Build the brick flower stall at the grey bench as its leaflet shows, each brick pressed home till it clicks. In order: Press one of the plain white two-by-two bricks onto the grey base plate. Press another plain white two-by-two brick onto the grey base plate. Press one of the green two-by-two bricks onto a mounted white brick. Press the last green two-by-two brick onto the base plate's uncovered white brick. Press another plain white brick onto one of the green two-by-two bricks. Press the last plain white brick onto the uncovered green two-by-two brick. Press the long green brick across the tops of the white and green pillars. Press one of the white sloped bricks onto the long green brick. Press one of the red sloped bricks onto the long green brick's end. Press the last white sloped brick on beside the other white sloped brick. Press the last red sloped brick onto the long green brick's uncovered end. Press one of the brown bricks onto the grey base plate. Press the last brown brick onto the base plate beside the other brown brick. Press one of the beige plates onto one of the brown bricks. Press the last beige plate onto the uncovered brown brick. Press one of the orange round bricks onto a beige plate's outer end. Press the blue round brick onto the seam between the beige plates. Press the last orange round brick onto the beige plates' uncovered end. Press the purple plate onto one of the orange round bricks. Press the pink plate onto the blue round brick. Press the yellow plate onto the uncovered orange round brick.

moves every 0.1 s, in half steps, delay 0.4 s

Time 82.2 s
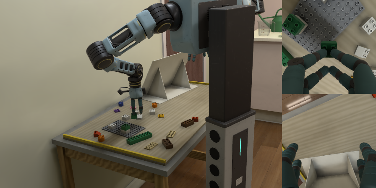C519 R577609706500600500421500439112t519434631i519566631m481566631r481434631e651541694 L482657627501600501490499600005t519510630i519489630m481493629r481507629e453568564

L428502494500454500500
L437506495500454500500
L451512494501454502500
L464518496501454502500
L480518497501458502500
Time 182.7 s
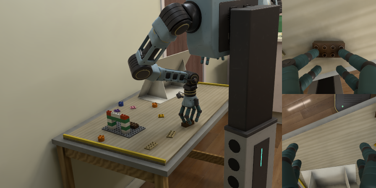C519 R592609683500600500421500439112t519434631i519566631m481566631r481434631e666541670 L551669618500600500578500563035t519525631i519474631m481481629r481519630e493586576

L446460509500458500500t500493499i500512498m500492504r500508504
L426468514500454500500t500495499i500509498m500491503r500509503
L412478517500452500500t500496500i500507499m500492503r500509503
L406486517500452500500t500497500i500505499m500493502r500507502
L402492518501452502500t500498499m500495501r500505501
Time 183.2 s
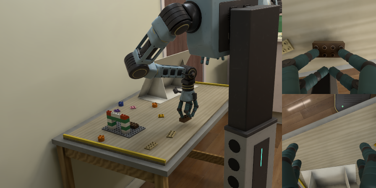C519 R592609683500600500421500439112t519434631i519566631m481566631r481434631e666541670 L547661618500600500568500573035t519525631i519474631m481490627r481508626e489584575

L402496518501452502500t500498499i500504499m500496500
L402496518501452502500m500497500r500503500
L402496516500452500500t500496499i500508498m500502499r500498499
L402496516500452500500t500492498i500512497m500508498r500492498
L402496516500452500500t500490497i500515496m500510497r500490497
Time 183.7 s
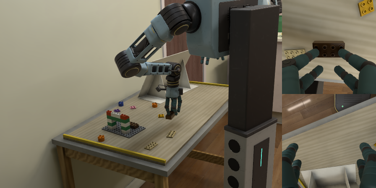C519 R592609683500600500421500439112t519434631i519566631m481566631r481434631e666541670 L528657622500600500538500592035t519525631i519474631m481480630r481519630e481580568

L402496518501452502500
L402494518501452502500t500491498i500514496m500503499r500497499
L404494518501452502500t500493499i500512497m500499501r500502501
L402496518501452502500t500494499i500510498m500496502r500504502
L402496518501452502500t500495499i500509498m500495502r500505502
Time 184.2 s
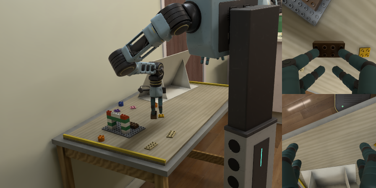C519 R592609683500600500421500439112t519434631i519566631m481566631r481434631e666541670 L507657626500600500503500600035t519525631i519474631m481486628r481513628e476577562

L402496518502452499500t500496499i500507498m500495501r500505501
L406498517502452499500t500497499i500506499m500495501r500505501
L412502515501452502500i500505499m500496501r500504501
L420506514501452502500t500496499i500506498m500499500r500501500
L434512511501452502500t500494499i500510498m500503499r500497499
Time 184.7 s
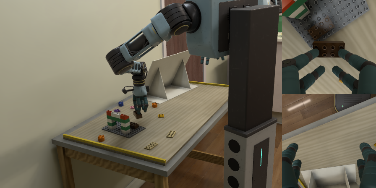C519 R592609683500600500421500439112t519434631i519566631m481566631r481434631e666541670 L486656631500600499468501595035t519525631i519474631m481484629r481515629e473574560

L450518508501452502500t500493498i500511497m500505498r500495498
L470520505501456502500i500512497
L485520501501464502500
L496512499501476502500i500511497m500501500r500499500
L499506498
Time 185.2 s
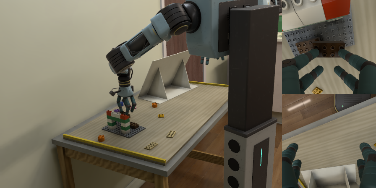C519 R592609683500600500421500439112t519434631i519566631m481566631r481434631e666541670 L469658634500600500437501577035t519525631i519474631m481482629r481517629e474574563

hold
hold
Lt500494499i500510498m500499501r500501501
hold
L501502497r500501501
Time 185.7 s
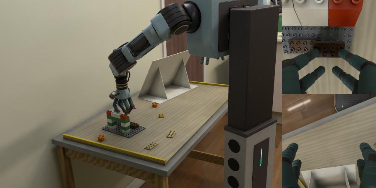C519 R592609683500600500421500439112t519434631i519566631m481566631r481434631e666541670 L466661635500600500422500563035t519525631i519474631m481485628r481514628e476575565

L501508497500502500500t500495499i500509498m500499500r500501500
L502514499i500508498m500498500r500502500
L502518499t500496499i500507498m500497500r500503500
L501520497i500507499
L503520497i500508498m500499500r500501500
L503518497t500494499i500510498m500502500r500497500
L504516499t500493498i500512497m500504499r500496499
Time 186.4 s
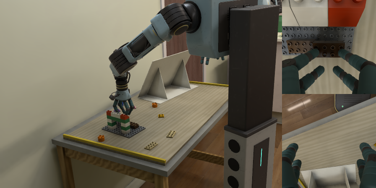C519 R592609682500600500421500439112t519434631i519566631m481566631r481434631e666541670 L466663635500600500422500563035t519525631i519474631m481483629r481516629e476576566

L504512499r500496499
L500506494i500511497r500498499
Lt500494499i500510498m500499500r500501500
L501500497
L502502499
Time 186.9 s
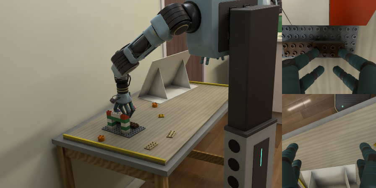C519 R592609682500600500421500439112t519434631i519566631m481566631r481434631e666541670 L466667635499600500422500563035t519525631i519474631m481484629r481515629e478577567

L499510498
L501518496m500501500
L501522496
L501526496
L501528496i500510498r500499500
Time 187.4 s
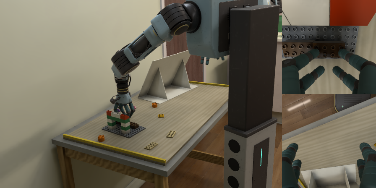C519 R592609682500600500421500439112t519434631i519566631m481566631r481434631e666541670 L466667635499600499423500563035t519525631i519474631m481484629r481515628e478577568

L500526494t500493499i500511498m500501500r500498500
Lt500492499i500512498
Lm500502500r500498500
L502522495
Lt500492498m500501500
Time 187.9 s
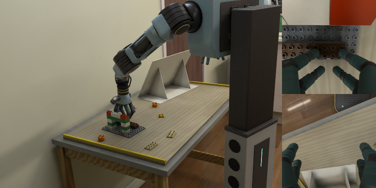C519 R592609682500600500421500439112t519434631i519566631m481566631r481434631e666541670 L466668635498600499423499563035t519525631i519474630m481484629r481515628e479578569

hold
Lt500493499i500510499m500498501r500502501
L501524496m500498500r500502500
Lt500492499i500511498m500500499r500500499
Li500512498m500501499r500499499
L501522496t500491499
L501514496t500495499i500508499m500497501r500503501
L499506498t500502501i500500501m500488503r500512503
L499502498t500506501i500494501m500483503r500518503
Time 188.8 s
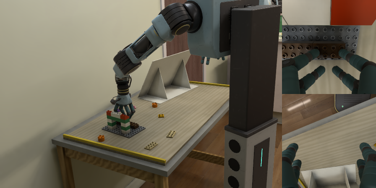C519 R592609682500600500421500439112t519434631i519566631m481566631r481434631e666541670 L467668635498600499423499563035t519526630i519474630m481485629r481514628e480578569

L499498498t500507501i500493501m500485502r500516502
L501488497t500508501i500492502
L501474497t500505500i500492501
L501448497t500501500
L502426495i500499500
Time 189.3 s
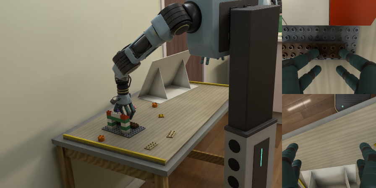C519 R592609683500600500421500439112t519434631i519566631m481566631r481434631e666541670 L466668635499600499423500563038t519527631i519473630m481474631r481525631e479578569

L506408487t500499500i500502500
L513404476499502498500
L521416463499510498500
L529438451499522498500
L538464435499532498500
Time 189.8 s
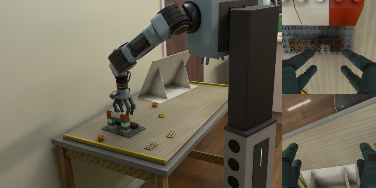C519 R592609682500600500421500439112t519434631i519566631m481566631r481434631e666541670 L467659635499600500423499563051t519533631i519466631m481468631r481532631e476575565

L545482424499540498500
L550496416499544498500
L552504413499546498500
L553510411499546498500
L555512410497546499500
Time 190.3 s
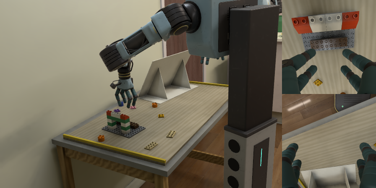C519 R592609683500600500421500439112t519434631i519566631m481566631r481434631e666541670 L472645626499600500431499573049t519533631i519468631m481468631r481532631e469569553

L553512411499544498500
L555512410499544498500
L553512411499544498500
L551512411497546499500
L548512410497546499500
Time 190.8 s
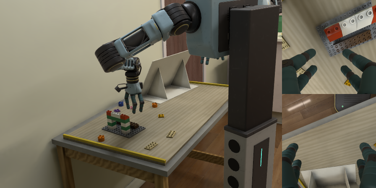C519 R592609682500600500421500439112t519434631i519566631m481566631r481434631e666541670 L483646608499600500459499591049t519533631i519468631m481468631r481532631e467566538

L547510411500544500500
L545510407500544500500
L543512408499544498500
L537520414499546498500
L530530423499544498500
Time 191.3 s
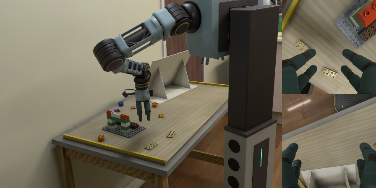C519 R592609682500600500421500439112t519434631i519566631m481566631r481434631e666541670 L493648589500600500492500600049t519533631i519468631m481468631r481532631e467561526

L524544438500544500500
L517554453500544500500
L513558470500546500500e500520513
L507554483500544500500
L504542492500540500500
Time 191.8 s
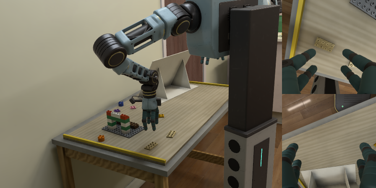C519 R592609682500600500421500439112t519434631i519566631m481566631r481434631e666541670 L501653571500600500525500597049t519533631i519468631m481468631r481532631e469556516

L501530496498534501500
L502516499500522500500
L502506499500512500500
hold
hold
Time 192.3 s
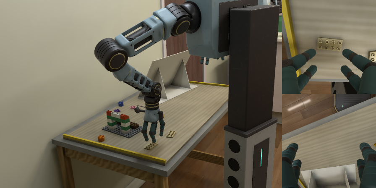C519 R592609682500600500421500439112t519434631i519566631m481566631r481434631e666541670 L503664566500600500554500584049t519533631i519468631m481468631r481532631e470559517

hold
L499508498500498500500
L499518498
L497526499
L498528501501498502500
L500528500
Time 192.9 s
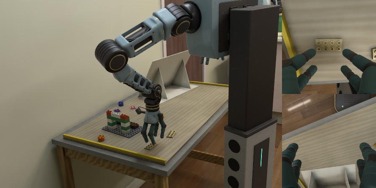C519 R592609682500600500421500439112t519434631i519566631m481566631r481434631e666541670 L503665566500600500560500580049t519533631i519468631m481468631r481532631e470560518

L502524499t500495500i500505500m500505500r500495500
L501516497
L502510499t500495500i500505500m500505500r500495500
Lt500495500i500505500m500505500r500495500
Lt500495500i500505500m500505500r500495500
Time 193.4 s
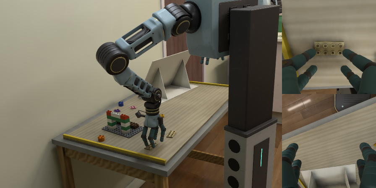C519 R592609682500600500421500439112t519434631i519566631m481566631r481434631e666541670 L503670566500600500559500581049t519533631i519468631m481468631r481532631e471564520

L499502498t500491498i500514497m500513497r500487497
L499500498t500482494i500527490m500525491r500475491
L499490498t500481493i500530488m500526489r500474489
L499478498500498500500t500484495i500524491m500512495r500488495
L501464502500490500500t500489497i500519495m500497502r500503502
